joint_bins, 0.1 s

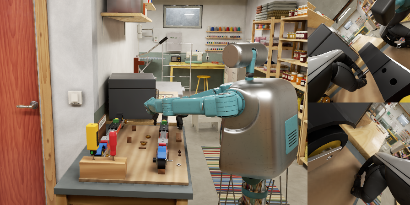R joints 88 28 -99 85 46 -87 109, 592 -203 890, 1 0 -100, 71 -70 1, 6, tips 17 33 105, 18 63 107, 6 45 64. L joints 87 0 -93 35 120 -29 -41, 685 -68 948, 20 -27 -94, -54 77 -34, 5, tips 16 -34 124, 16 -64 125, 7 -44 67. Torso joints 303. Base. Camera -526 1469 1495, 61 -76 -21, -78 -63 1

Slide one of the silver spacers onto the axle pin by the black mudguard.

128 128 128 128 128 128 128 8 128 128 128 128 128 128 128 128 128 128 129 127 130 127 129 130 0 128 128 128 128 128 128 128 128 127 128 128 128 128
